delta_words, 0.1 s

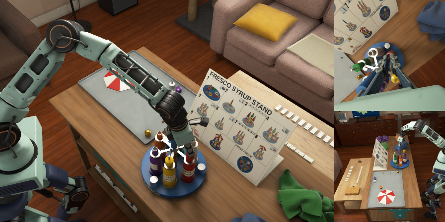R 76 973 646, 25 96 7, 28 0 -96, 7. Base. Camera 1184, -1 76 65, 100 1 0

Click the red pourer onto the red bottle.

R left 1 down 20 away 1 tipleft 1 close 6 B500500500
